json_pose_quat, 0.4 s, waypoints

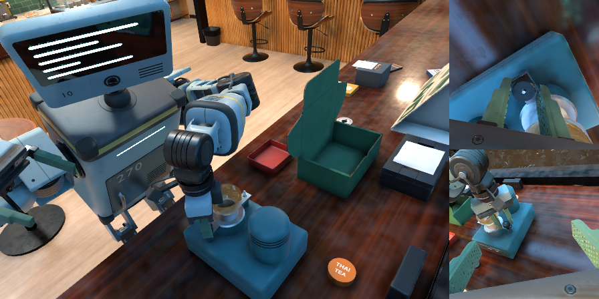R 344 -283 322, 77 49 -42, 51 -86 -7, 110. L 493 -80 134, 0 -1 -100, -71 71 -1, 31. Base. Camera 846 -325 650, -58 55 -60, 74 66 -12
{"right": {"position": [0.344, -0.283, 0.322], "rotation": [0.168, -0.818, -0.205, -0.510], "gripper": 0.110}, "left": {"position": [0.493, -0.080, 0.134], "rotation": [0.000, -0.382, 0.924, -0.003], "gripper": 0.031}, "base": [0.000, 0.000, 0.000]}

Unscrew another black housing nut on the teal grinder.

{"left": {"rotation": [0.001, -0.607, 0.795, -0.003], "gripper": 0.020}}
